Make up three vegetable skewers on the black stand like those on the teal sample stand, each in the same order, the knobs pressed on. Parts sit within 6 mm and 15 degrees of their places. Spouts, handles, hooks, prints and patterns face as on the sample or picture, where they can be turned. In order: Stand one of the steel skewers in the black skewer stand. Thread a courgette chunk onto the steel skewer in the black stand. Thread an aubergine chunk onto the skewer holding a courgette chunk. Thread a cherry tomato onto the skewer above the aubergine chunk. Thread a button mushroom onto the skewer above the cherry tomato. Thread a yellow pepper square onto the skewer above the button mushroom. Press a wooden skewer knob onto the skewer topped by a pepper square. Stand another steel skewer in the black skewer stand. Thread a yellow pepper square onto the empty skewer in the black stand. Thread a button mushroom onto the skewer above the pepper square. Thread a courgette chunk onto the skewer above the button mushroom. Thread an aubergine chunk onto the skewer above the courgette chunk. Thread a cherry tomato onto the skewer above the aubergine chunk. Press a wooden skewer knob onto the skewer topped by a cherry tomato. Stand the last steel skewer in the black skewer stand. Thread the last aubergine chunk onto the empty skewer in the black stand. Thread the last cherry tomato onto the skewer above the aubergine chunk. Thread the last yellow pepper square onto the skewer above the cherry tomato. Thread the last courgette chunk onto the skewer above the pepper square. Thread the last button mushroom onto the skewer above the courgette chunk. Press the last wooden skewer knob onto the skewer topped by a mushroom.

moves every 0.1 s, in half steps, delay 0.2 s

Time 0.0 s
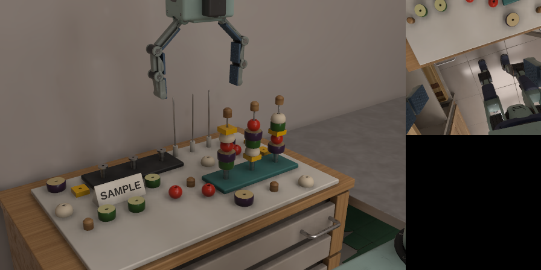C522 R498553436501600500584500554138e562463380

hold
B502503500
B508510500
B516518500
B521524499
B522525499
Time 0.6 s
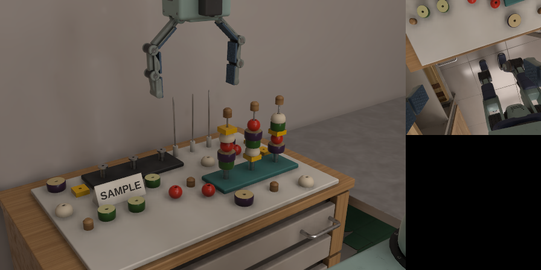C522 R495553436500600500584500554138e560463380

B519522500
B512515500
B505506500
hold
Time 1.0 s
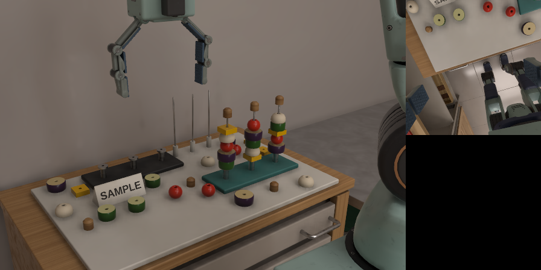C522 R482553439501600500584500554138e547463382

hold
hold
hold
hold
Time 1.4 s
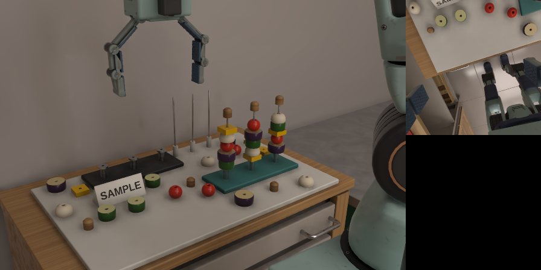C522 R481553439501600500584500554138e545463382

hold
R499500502
R498500512
R495500529502500501500
R491500550505500503500
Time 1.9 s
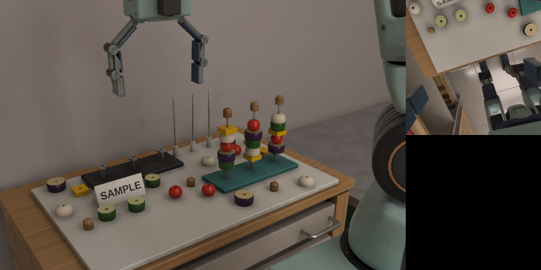C522 R481553439501600500584500554138e545463382

R489498569507500504500e477510529
R491500586508500502500e473514540
R498504604508500502500e470518550
R501506619509500505500e471522557
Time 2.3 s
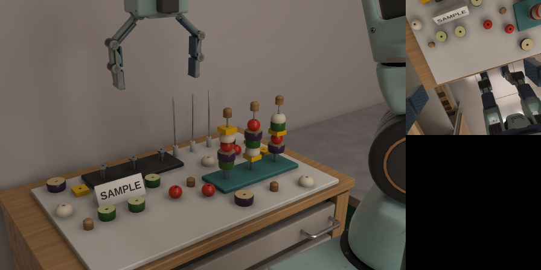C522 R479553451499600503584499554138e541465386

R510508631509500505500e475526566
R521512637509500505500e485530574
R532516641511502506500e495534579
R545518641511502506500e505536578
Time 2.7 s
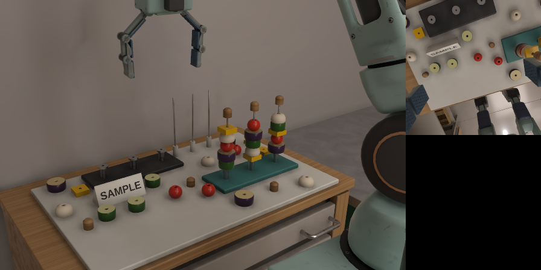C522 R480554477497600508584498554138e534470399

R556518638510502508500e514536578
R562520628510502508500e523536574
R568520617510502508500e530534567
R569518602510504508500e533532557
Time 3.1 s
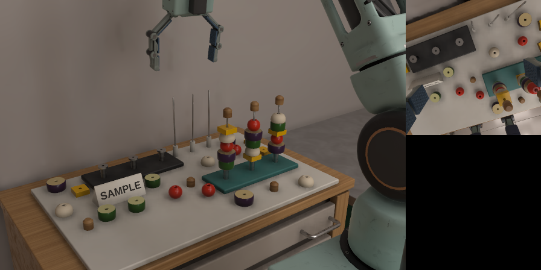C522 R491558507493599514585499553138e534478417

R562514582509504505500e532526545
R553512566507502504500
R538508546505502503500
R523504524
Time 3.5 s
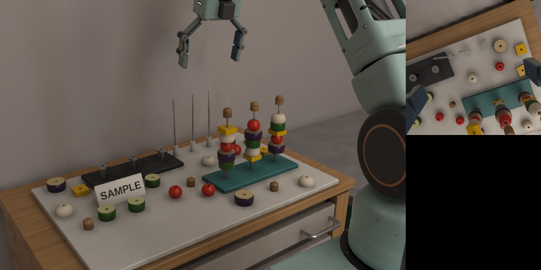C522 R505562528489598519586500551138e541486430

R510500510
hold
hold
hold
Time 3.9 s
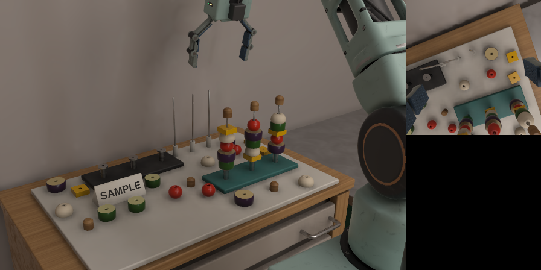C522 R509563533488597520586500550138e543489434

R494510506502500501460
R487522516500500500460
R478536527500500500460
R474542534500500500460
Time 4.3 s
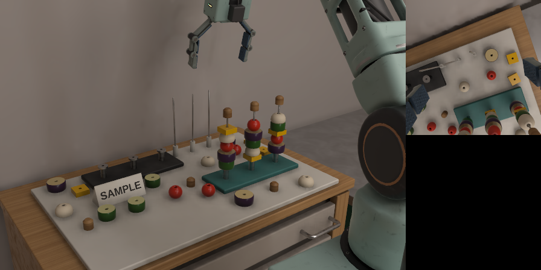C522 R509564533488597521586500550133e543489435

R477536529500500500460
R485524519502500501460
R492512510502500501460
R498502504502500501460
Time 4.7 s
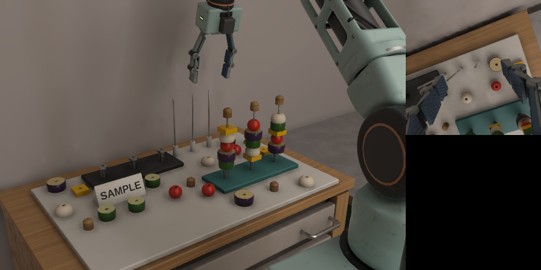C522 R504572540488597520586500550079e540498441

R500500500500500500468
hold
hold
R501512503
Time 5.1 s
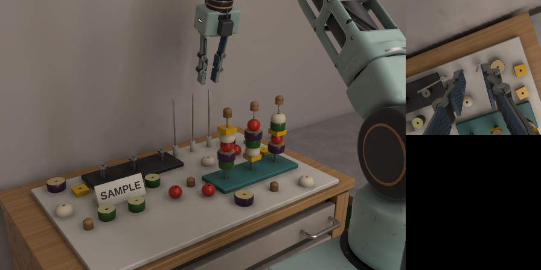C522 R503573540488597521586500550025e539499442

R503526504
R502540505
R500544504
R501540503
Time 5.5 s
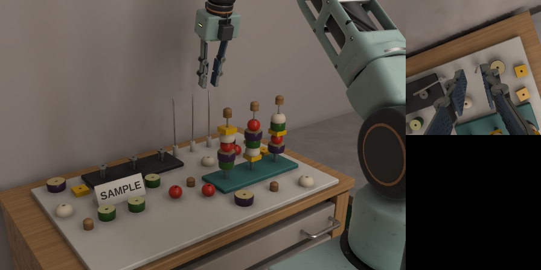C522 R504577541488597521586500550025e539500443

R501528503502500501475
R501516503
hold
R500502500
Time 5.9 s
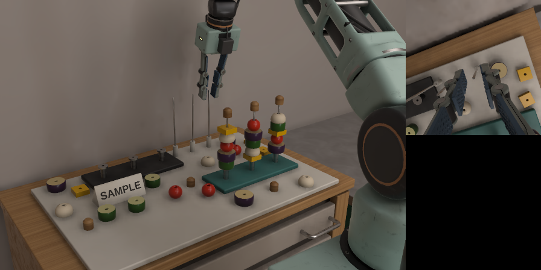C522 R504585542487597521586500550023e539502444

hold
hold
hold
hold
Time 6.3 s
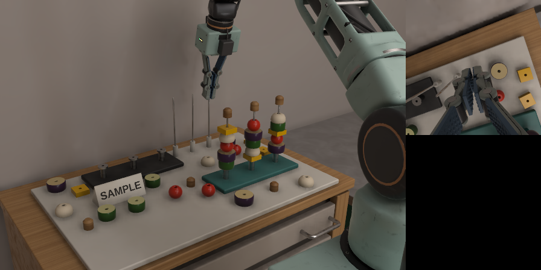C522 R504585542487597522586500550003e539502444

R500484500
R500468500
R499448493
R499440481
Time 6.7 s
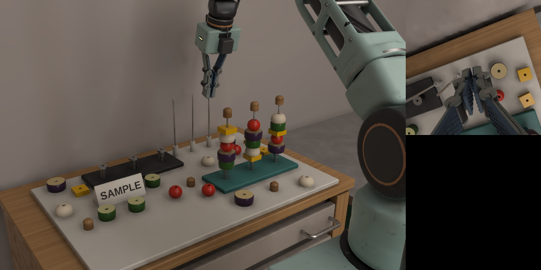C522 R504583542487597521586500550002e539502444

R496444454
R490458426498498499500
R481470405498496499500
R475482400498496499500
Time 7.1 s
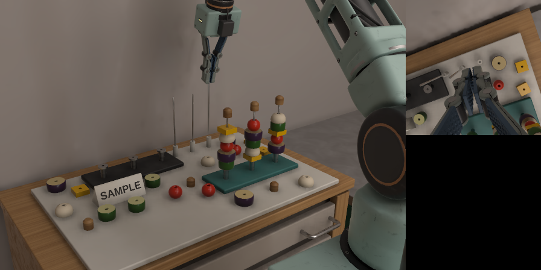C522 R503572535487597522586500550002e540495439

R467492402
R456496405498496499500
R444498412
R435500419497496501500
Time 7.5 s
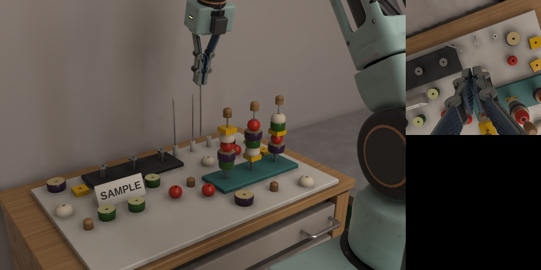C522 R497568514487597522585500552002e541480423

R425502429497496501500
R416504438498496499500
R409502450500496500500
R403504460500496500500
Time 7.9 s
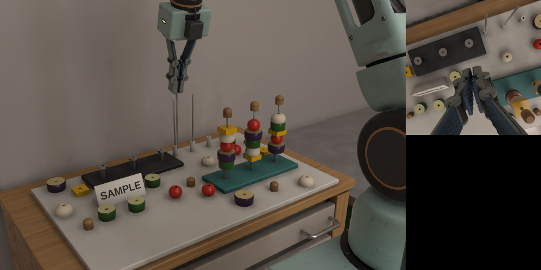C522 R482568497487597520584500555002e538474413

R399502472499496502500
R396504482499496502500
R403504490
R416502495502496501500
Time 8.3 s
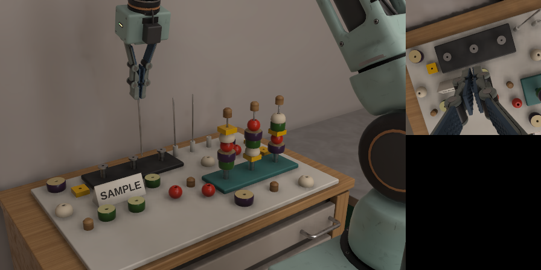C522 R461568489486597520582500557002e529477412

R436500499
R461500501
R483500502
R495500502
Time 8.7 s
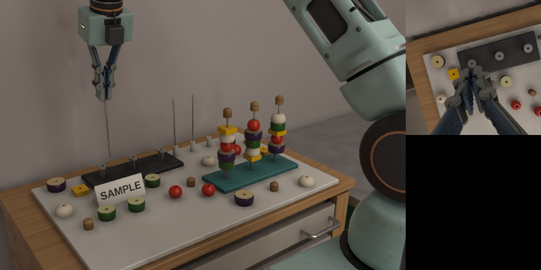C522 R445569488486597520581499559002e519485415

hold
hold
hold
R498504499
R496508500
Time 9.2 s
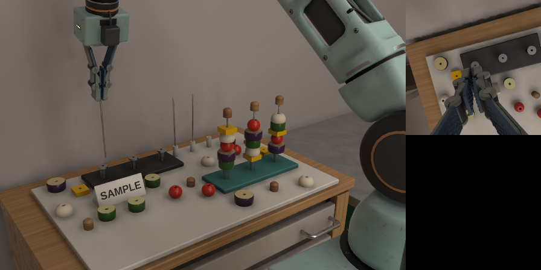C522 R443569489486597520581500559002e517487416

R495510502
R495508502
R496508500
R496510500
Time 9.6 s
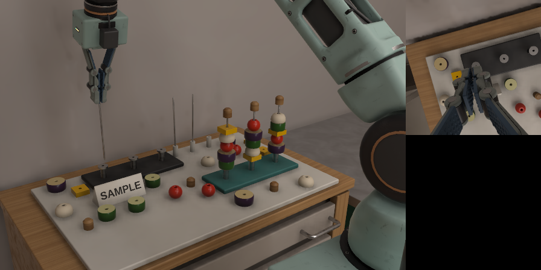C522 R442571489486597520581500559002e516487416

R495510502
R495510502
R497510501
R498512499
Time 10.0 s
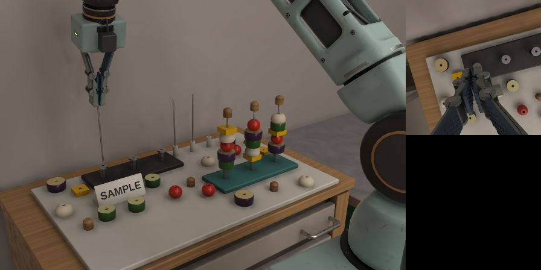C522 R441573489486597520581500559002e516488417

R500512500
R500510500
R500510500
R500510500
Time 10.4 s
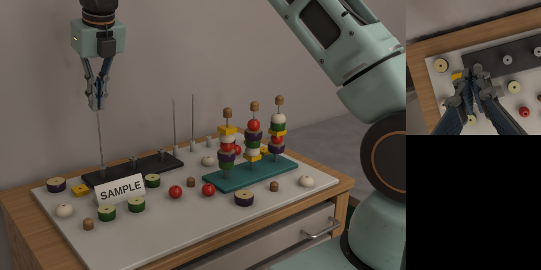C522 R441575489486597520581500559002e515489417

R500510500
R500510500
R500512500
R500512500
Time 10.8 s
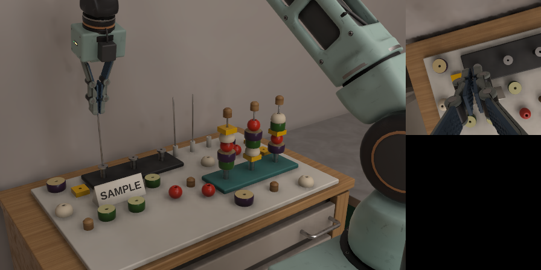C522 R441577489486597520581500559002e515490417

R500510500
R500510500
R500512500
R500512500
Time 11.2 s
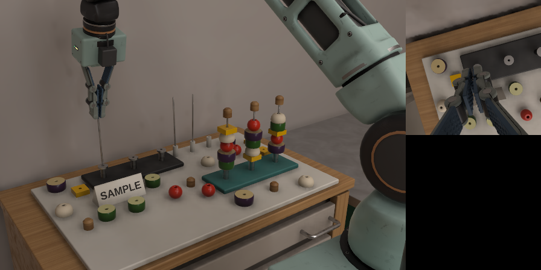C522 R441580489486597520581500559002e514490418

R500510500
R500508500
R500506500
hold
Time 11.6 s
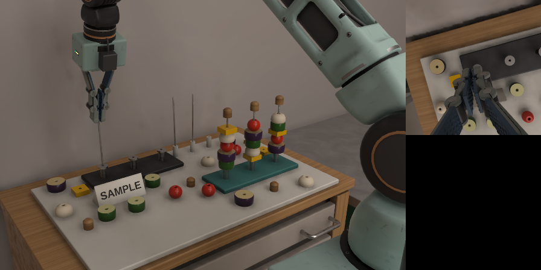C522 R441582489486597520581500559002e514491418

R500500500
hold
hold
hold
hold
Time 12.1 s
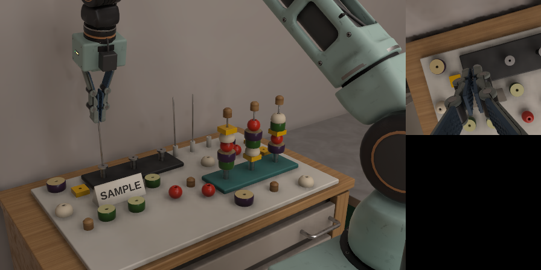C522 R441582489486597520581500559002e514490418

hold
R500500500500500500517
R500496500
R501484498
R506470494497500501536
R517462477
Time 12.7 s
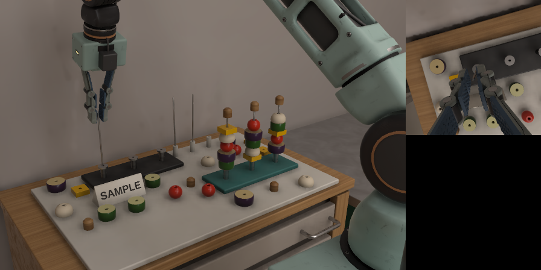C522 R441581489486597520581500559019e514490418

R532464463498500499500
R546484441497500496500
R555508430496500495500
R557528426495500497500
